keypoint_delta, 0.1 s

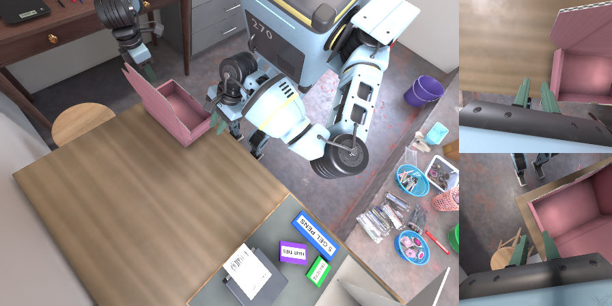R -184 572 559, 23 97 1, 56 -12 -82, 29. L 44 574 374, -16 98 -15, -62 2 78, 23. Base. Camera 1448, 13 89 44, 99 -15 0

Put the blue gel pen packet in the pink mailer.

R451502515570482495548470475 L539495452513504528512503503 B500500500
